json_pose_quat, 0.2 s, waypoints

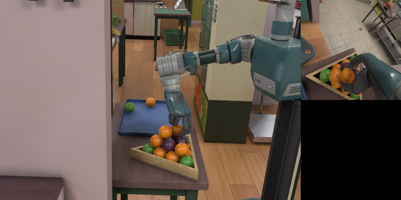R 495 64 882, 3 -21 -98, -17 96 -21, 52, tips 15 12 125, 24 80 126, 6 79 125, -10 42 57, -22 41 51. Camera 973 1044 1419, -33 -87 -37, -94 34 3
{"arm": {"position": [0.495, 0.064, 0.882], "rotation": [0.005, -0.088, 0.991, -0.105], "gripper": 0.052, "thumb": [0.015, 0.012, 0.125], "index": [0.024, 0.080, 0.126], "middle": [0.006, 0.079, 0.125], "ring": [-0.010, 0.042, 0.057], "little": [-0.022, 0.041, 0.051]}}

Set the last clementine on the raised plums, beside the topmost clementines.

{"arm": {"position": [0.496, 0.064, 0.881], "gripper": 0.055, "thumb": [0.016, 0.012, 0.125], "index": [0.024, 0.081, 0.126], "middle": [0.006, 0.081, 0.125], "ring": [-0.010, 0.041, 0.061], "little": [-0.021, 0.039, 0.056]}}
